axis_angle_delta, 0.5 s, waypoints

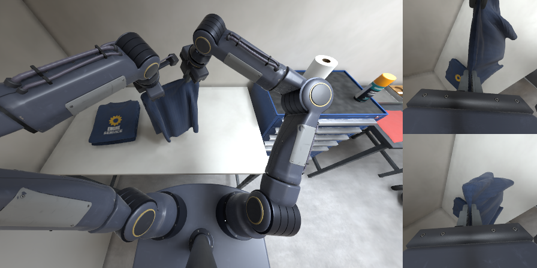R 534 59 1248, 42 36 -84, -69 -47 -55, 7. L 454 180 1248, 52 20 -83, -69 -48 -54, 6. Base. Head 0 57. Camera 43 0 1588, 54 0 -84, 0 -100 0

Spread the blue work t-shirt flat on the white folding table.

right position: 0.1 -3.3 0.4; rotation: 0.08 -0.14 -0.99 14.2; gripper: 0.8
left position: 3.1 -1.8 0.4; rotation: 0.14 -0.15 -0.98 13.8; gripper: 0.7
base: 0.0 0.0 0.0
